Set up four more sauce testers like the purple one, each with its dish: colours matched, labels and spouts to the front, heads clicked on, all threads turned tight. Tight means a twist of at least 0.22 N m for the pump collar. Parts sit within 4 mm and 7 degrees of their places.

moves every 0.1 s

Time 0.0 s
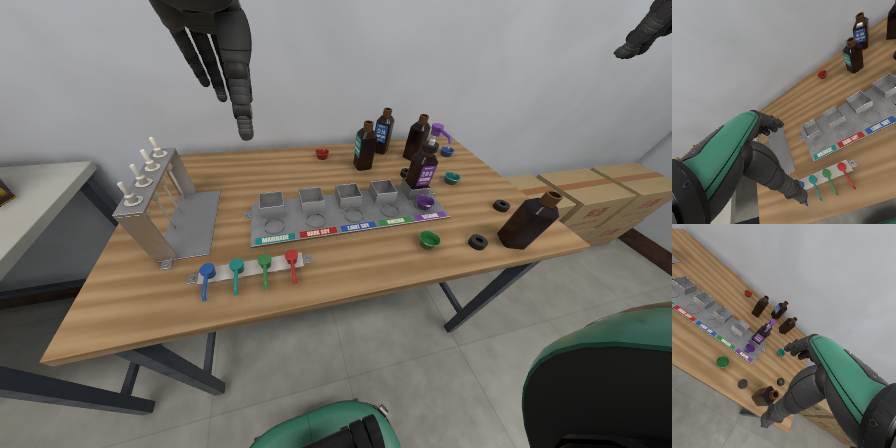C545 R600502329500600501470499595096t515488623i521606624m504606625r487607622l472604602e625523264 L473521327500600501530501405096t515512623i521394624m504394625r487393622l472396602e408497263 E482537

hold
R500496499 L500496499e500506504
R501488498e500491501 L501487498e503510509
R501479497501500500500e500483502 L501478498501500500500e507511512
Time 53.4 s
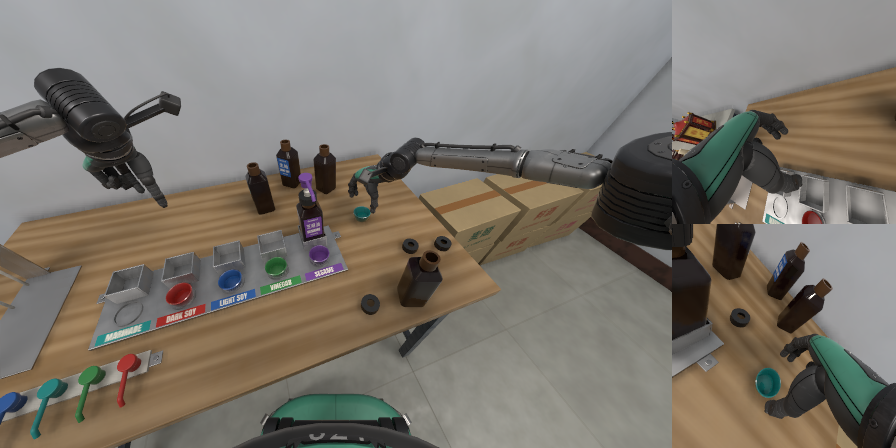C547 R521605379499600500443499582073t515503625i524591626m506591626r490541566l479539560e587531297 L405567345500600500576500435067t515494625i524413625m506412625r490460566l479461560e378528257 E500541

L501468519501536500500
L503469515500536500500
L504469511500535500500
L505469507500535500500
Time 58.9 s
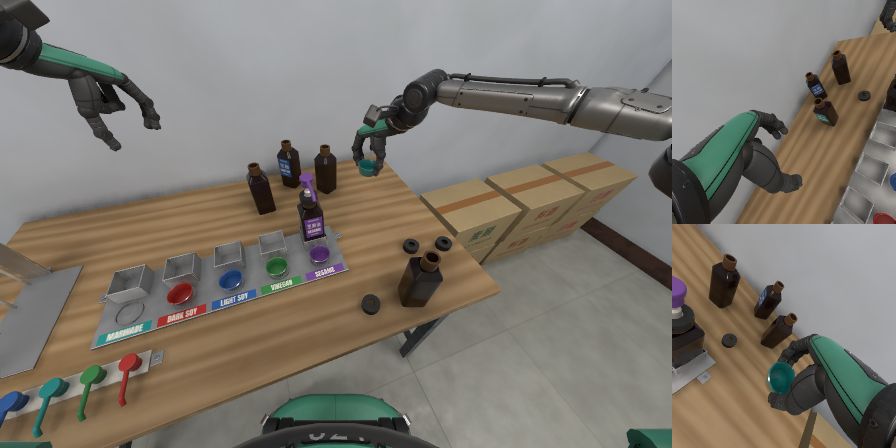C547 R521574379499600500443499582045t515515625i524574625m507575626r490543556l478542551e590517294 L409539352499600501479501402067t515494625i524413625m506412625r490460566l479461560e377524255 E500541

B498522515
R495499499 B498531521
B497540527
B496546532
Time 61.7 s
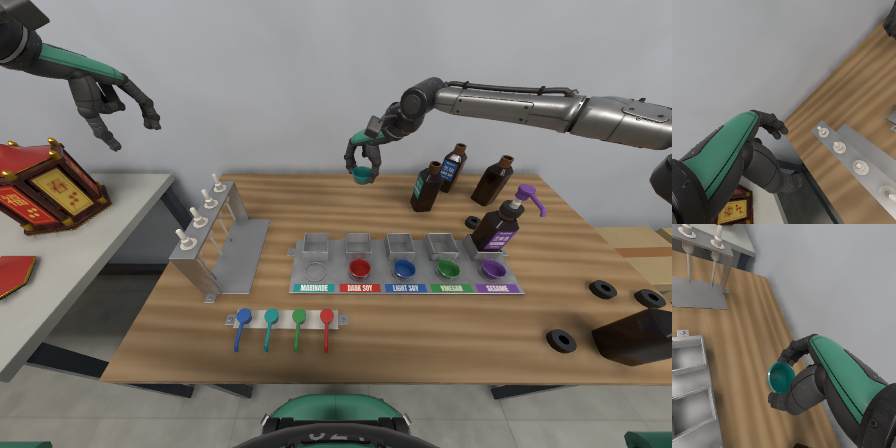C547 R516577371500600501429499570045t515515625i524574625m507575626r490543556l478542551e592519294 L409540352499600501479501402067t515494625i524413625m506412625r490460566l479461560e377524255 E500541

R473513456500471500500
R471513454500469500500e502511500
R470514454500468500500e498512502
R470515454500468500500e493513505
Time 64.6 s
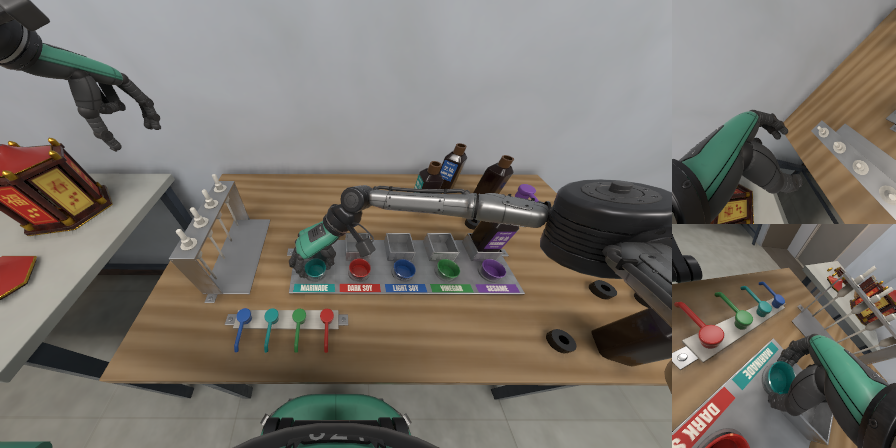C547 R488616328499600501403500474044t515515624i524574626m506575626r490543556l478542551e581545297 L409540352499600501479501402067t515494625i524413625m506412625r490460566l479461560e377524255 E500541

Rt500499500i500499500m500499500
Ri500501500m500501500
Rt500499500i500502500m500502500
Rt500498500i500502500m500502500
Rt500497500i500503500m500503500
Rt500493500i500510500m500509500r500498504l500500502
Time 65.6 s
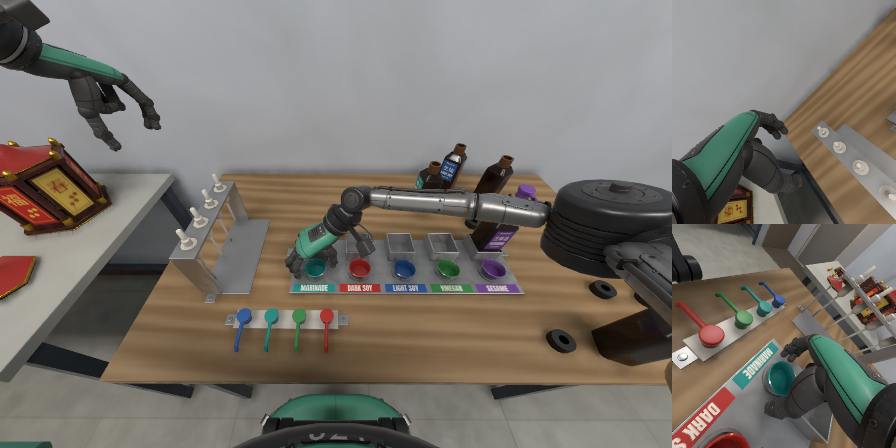C547 R488616328499600501403500474075t515502624i524591626m506591625r490541562l479539556e581545297 L409540352499600501479501402067t515494625i524413625m506412625r490460566l479461560e377524255 E500541

Rl500500503
R500495500r500500502
R500486500
R502473502500501500500r500499501l500500501e506483501
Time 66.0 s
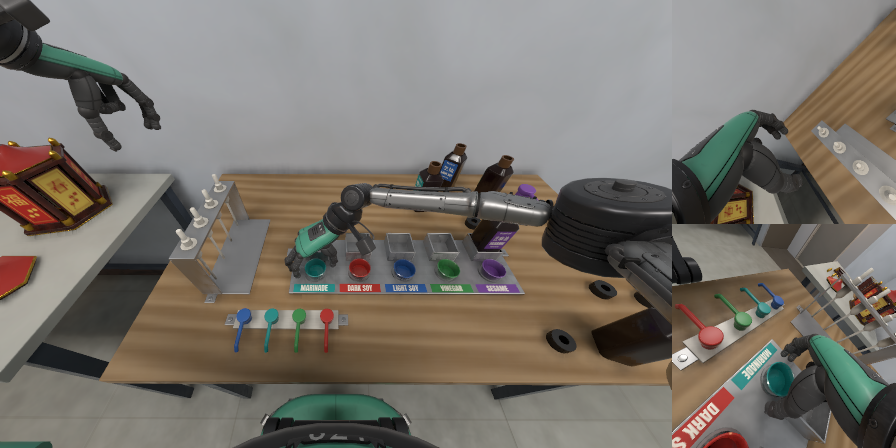C547 R488614328499600501403500474075t515502624i523592626m506592625r490541565l479539559e581544297 L409540352499600501479501402067t515494625i524413625m506412625r490460566l479461560e377524255 E500541

R506460504500504500500r500499501
R514454510500508500500
R523456517500514500500
R532462525499519500500e527477489
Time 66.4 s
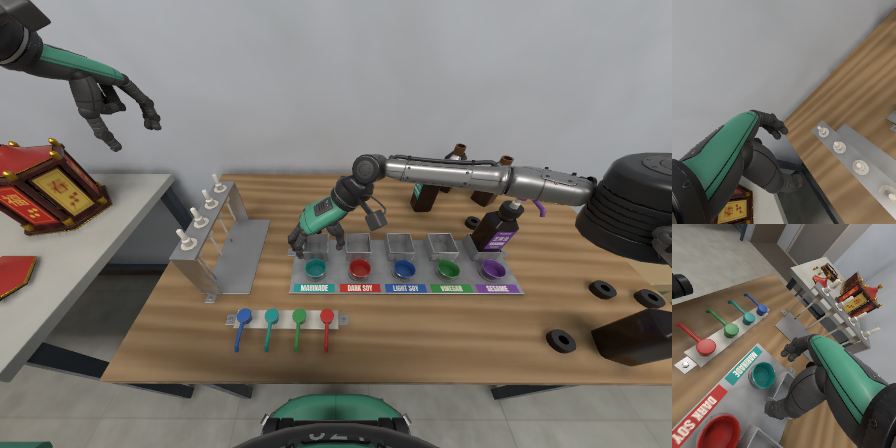C547 R493597332499600501401500485075t515502624i523592626m506592625r490540566l478539559e588535296 L409540352500600501479501402067t515494625i524413625m506412625r490460566l479461560e377524255 E500541

R538468529499522500500
R541474531500524500500
R542479533500525500500
R544484533500526500500
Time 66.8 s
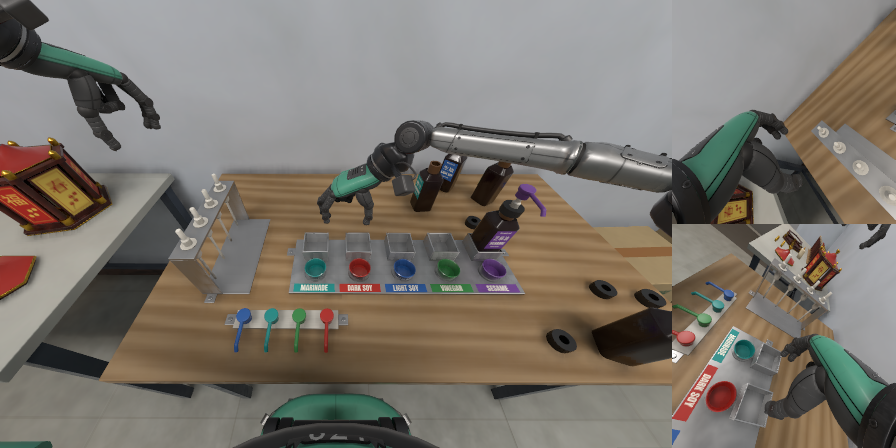C547 R509585344499600501402499519075t515502624i523592626m506592625r490540566l478539559e599528290 L409539352499600501479501402067t515494625i524413625m506412625r490460566l479461560e377524255 E500541

R545486534500526500500e518489486
R545488534500526500500e515488487
R545489535500527500500e511490490
R545491535500527500500e509492491
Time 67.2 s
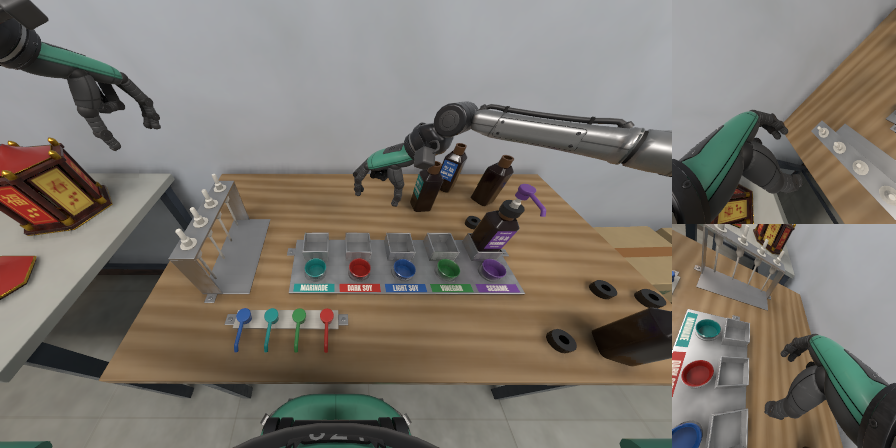C547 R528580358499600501415499553075t515502624i523592626m506592625r490540566l478539559e606523285 L409539352499600501479501402067t515494625i524413625m506412625r490460566l479461560e377524255 E500541

R545492535500527500500e505493495
R545492534500527499500
R545492534500527499500
R546493534500527500500
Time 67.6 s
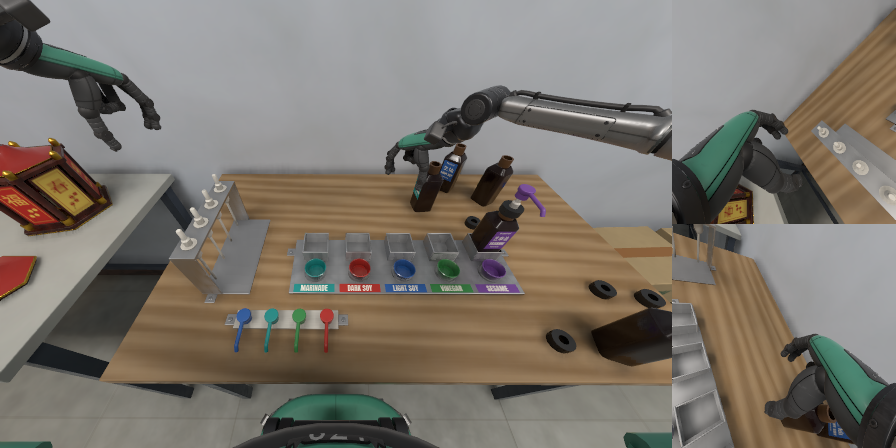C547 R544577371499600500438499579075t515502624i523592626m506592625r490540566l478539559e607521283 L409540352499600501479501402067t515494625i524413625m506412625r490460566l479461560e377524255 E500541

R545493535500527500500
R544495534500526499500e492493506
R542496533501525499500
R536498528501521499500
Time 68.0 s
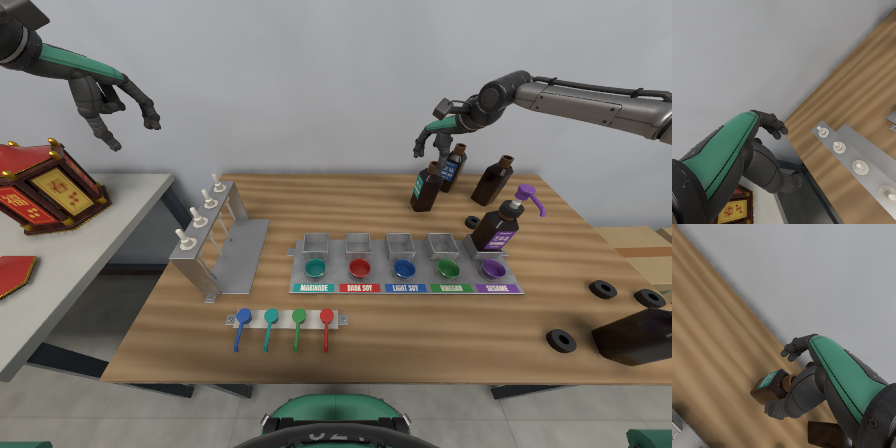C547 R565575386499600501476499597075t515502624i523592626m506592625r490540566l478539559e605519285 L409540352499600501479501402067t515494625i524413625m506412625r490460566l479461560e377524255 E500541

R526502520500516499500
R515504512500509499500
R506503505500504499500
R502501502
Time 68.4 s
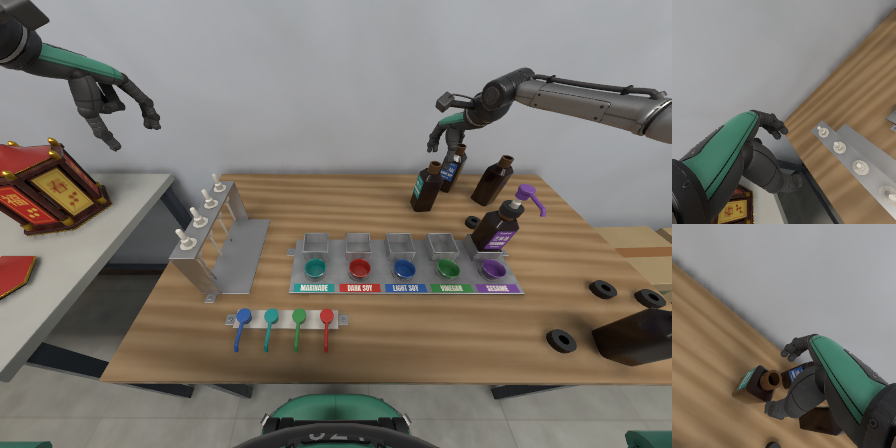C547 R573576392499600500491499600075t515502624i523592626m506592625r490540566l478539559e602520287 L409539352499600501479501402067t515494625i524413625m506412625r490460566l479461560e377524255 E500541

hold
R499500500501500500500
hold
R500499499
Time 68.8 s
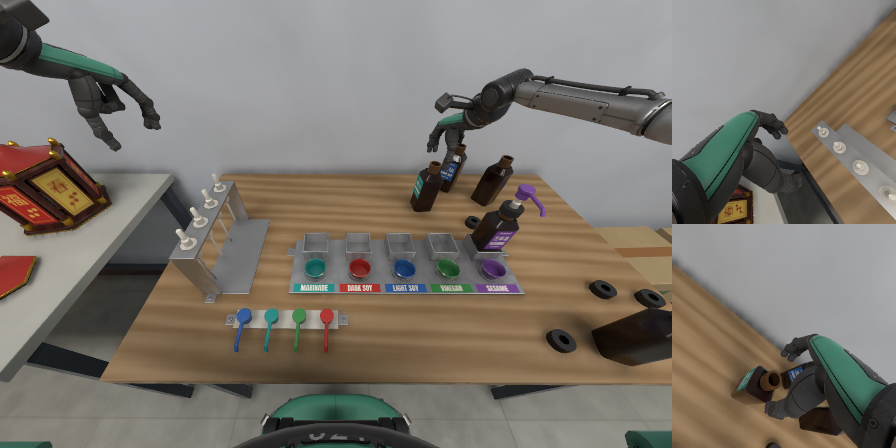C547 R572576392499600501492499600075t515502624i523592626m506592625r490540566l478539559e602520287 L409539352499600501479501402067t515494625i524413625m506412625r490460566l479461560e377524255 E500541

hold
hold
R501506499
R501514498
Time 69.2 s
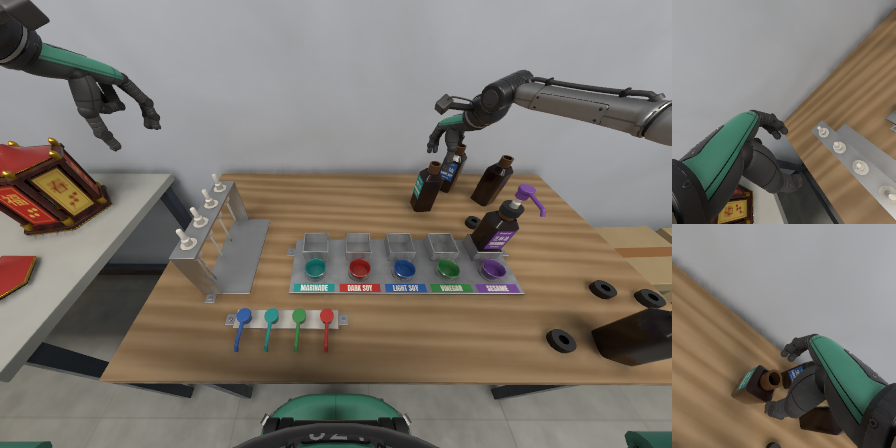C547 R573577392499600501492499600075t515502624i523592626m506592625r490540566l478539559e602520287 L409539352499600501479501402067t515494625i524413625m506412625r490460566l479461560e377524255 E500541

R501523498
R500527499
R500530499e497508504
R500529500
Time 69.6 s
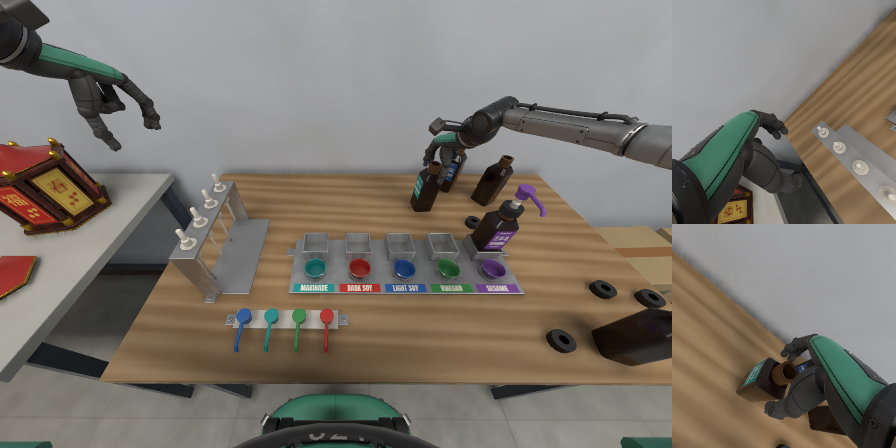C547 R573588392499600501492499600075t515502624i523592626m506592625r490540566l478539559e602524288 L409539352499600501479501402067t515494625i524413625m506412625r490460566l479461560e377524255 E500541

R500524500
R500518500
R500509500
R500504500
